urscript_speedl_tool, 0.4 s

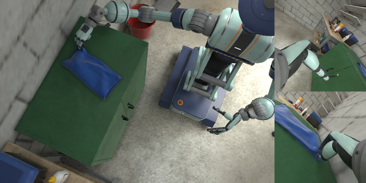R -326 1131 574, -42 84 -34, -40 -51 -76, 0, tips 16 38 123, 17 57 124, 6 45 63, -10 43 56. L 381 1132 165, -88 36 32, 26 -19 95, 96, tips 15 12 123, 21 -106 124, 4 -106 125, -13 -107 122. Camera 2058, -1 96 27, 100 1 0

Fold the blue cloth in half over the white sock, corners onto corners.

speedl(in_tool([0.001, -0.003, -0.012, 0.00, 0.00, 0.00]), a=5) # right
rq_move(255) # right
set_thumb([-0.003, -0.022, 0.007]) # right
set_index([-0.005, 0.023, 0.008]) # right
set_middle([0.000, 0.001, 0.011]) # right
set_ring([0.000, 0.000, 0.011]) # right
speedl(in_tool([0.000, 0.000, 0.000, 0.00, 0.00, 0.00]), a=5) # left
rq_move(0) # left
set_thumb([0.000, 0.000, 0.000]) # left
set_index([0.000, 0.000, 0.000]) # left
set_middle([0.000, 0.000, 0.000]) # left
set_ring([0.000, 0.000, 0.000]) # left
